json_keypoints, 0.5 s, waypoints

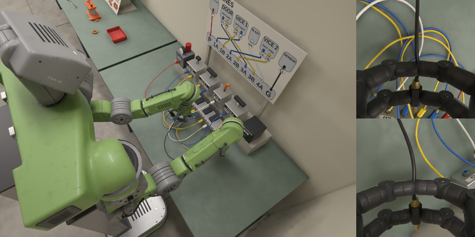R 507 -153 137, 6 21 -98, 51 83 21, 0, tips 18 -5 129, 18 4 129, -18 11 129, -18 -12 129. L 454 95 113, -6 21 -98, -48 85 21, 0, tips 19 6 129, 18 -4 129, -18 -12 129, -18 12 129. Base. Camera 115 -415 1049, 30 45 -84, 85 -53 2
{"right": {"points": [500.0, -178.5, 254.1, 501.5, -161.5, 134.9, 511.7, -144.8, 139.0], "thumb": [17.9, -5.3, 129.5], "index": [18.4, 4.2, 129.4], "middle": [-18.4, 11.4, 129.4], "ring": [-18.4, -11.6, 129.4]}, "left": {"points": [461.0, 69.6, 229.8, 449.4, 103.4, 114.8, 459.0, 86.3, 110.6], "thumb": [19.1, 6.1, 129.1], "index": [18.4, -3.5, 128.9], "middle": [-18.4, -11.6, 129.2], "ring": [-18.4, 11.6, 129.2]}, "base": [0.0, 0.0, 0.000]}

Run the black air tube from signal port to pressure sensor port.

{"right": {"points": [566.4, -211.7, 240.0, 567.8, -187.7, 122.0, 570.8, -168.7, 127.6], "thumb": [18.9, 12.5, 115.5], "index": [18.4, -22.7, 106.5], "middle": [-18.4, -15.6, 109.3], "ring": [-18.4, 16.3, 108.4]}, "left": {"points": [483.6, -70.8, 192.5, 480.0, -27.4, 80.3, 482.8, -46.3, 74.6], "thumb": [18.7, -10.9, 116.0], "index": [18.4, 22.5, 107.0], "middle": [-18.4, 15.4, 108.9], "ring": [-18.4, -15.3, 109.0]}}
